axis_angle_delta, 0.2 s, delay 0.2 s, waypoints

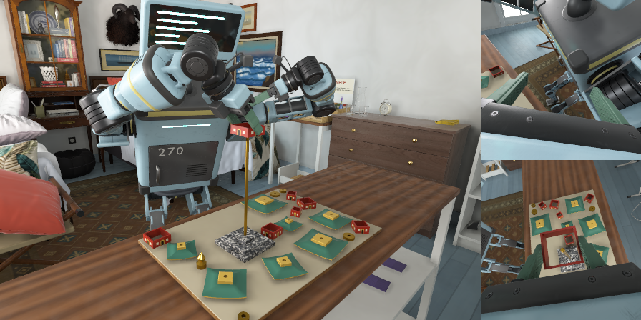R 553 71 342, -25 62 -75, 93 37 -1, 59. L 269 212 371, -44 -75 -50, -87 50 1, 110. Base. Camera 1223 -213 477, -89 35 -29, 37 93 2

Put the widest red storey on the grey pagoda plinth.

right position: 0.0 0.0 -5.8; gripper: 5.3
left position: 0.0 0.0 0.0; rotation: -0.84 0.46 0.27 0.7
base: 0.0 0.0 0.0
